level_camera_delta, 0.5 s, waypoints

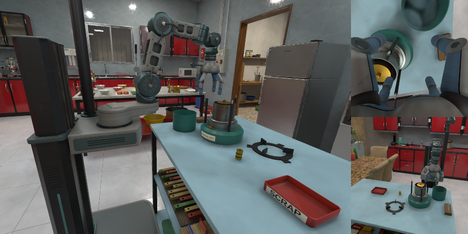R 188 125 947, 0 100 0, 64 0 77, 125, tips 0 -73 159, 70 0 159, 0 70 159, -71 0 159. Base. Camera 374, 1 29 96, 100 -2 0

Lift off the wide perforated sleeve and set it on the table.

R575491410500500500511t500496499i507500498m500507498r494500498 B500500500
